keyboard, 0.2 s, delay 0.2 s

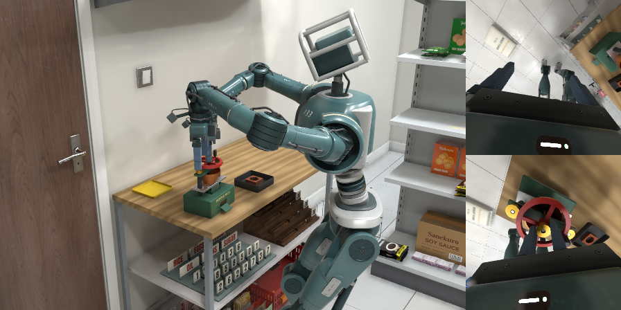R -95 692 1798, 0 100 0, -12 0 99, 27. L -96 550 1419, 0 100 0, 11 0 99, 110. Base. Camera 904, 0 35 93, 100 0 0

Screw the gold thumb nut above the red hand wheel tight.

R> e23 x27
